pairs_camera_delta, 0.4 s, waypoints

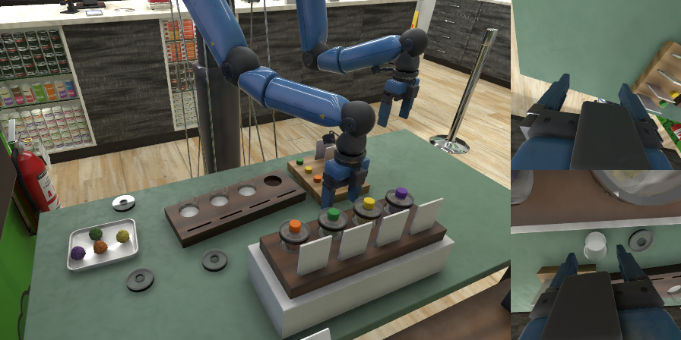R 206 79 829, -2 82 56, -86 28 -43, 74. L 426 -161 1046, -1 83 56, -83 31 -47, 94. Base. Camera 1466, 1 -83 -56

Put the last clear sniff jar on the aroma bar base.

R: position x=+0 y=+26 z=+16 rotation rx=+0.1 ry=+0.0 rz=-0.1 | L: position x=+0 y=+0 z=+0 | base forward=+0 left=+0 turn_left=+0.0
